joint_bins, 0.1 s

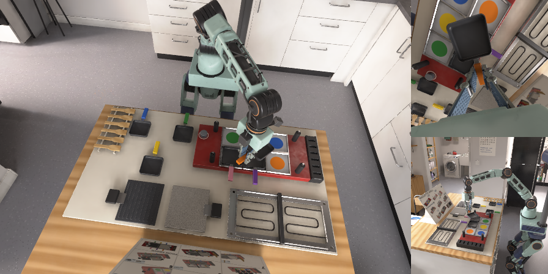R joints 3 42 38 69 -25 78 -102, 583 191 154, -1 -1 -100, 69 72 -1, 16. Torso joints 353. Base. Camera 1036 79 892, -57 -5 -82, -13 99 4

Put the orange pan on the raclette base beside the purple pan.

118 139 131 115 122 132 109 15 128 128 128 128
